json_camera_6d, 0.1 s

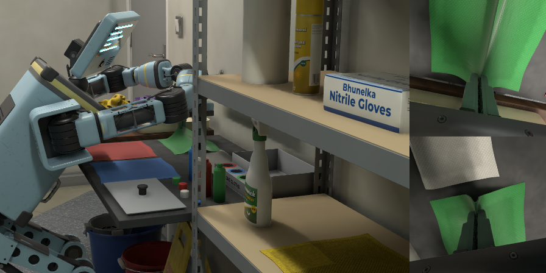R -27 -4 2342, -1 97 23, -94 7 -34, 3. L -89 -42 2520, -1 97 23, -94 7 -34, 3. Base. Camera 576, 1 -98 -22
{"right": {"position": [-0.027, -0.004, 2.342], "rotation": [0.351, 0.215, -0.911, -0.937, 0.074, -0.343], "gripper": 0.003}, "left": {"position": [-0.089, -0.042, 2.520], "rotation": [0.352, 0.223, -0.909, -0.936, 0.073, -0.345], "gripper": 0.003}, "base": [0.000, 0.000, 0.000]}

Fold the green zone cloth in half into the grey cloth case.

{"right": {"position": [-0.029, -0.021, 2.337], "rotation": [0.351, 0.215, -0.911, -0.936, 0.100, -0.337], "gripper": 0.000}, "left": {"position": [-0.091, -0.060, 2.516], "rotation": [0.353, 0.218, -0.910, -0.936, 0.102, -0.338], "gripper": 0.000}, "base": [0.000, 0.000, 0.000]}
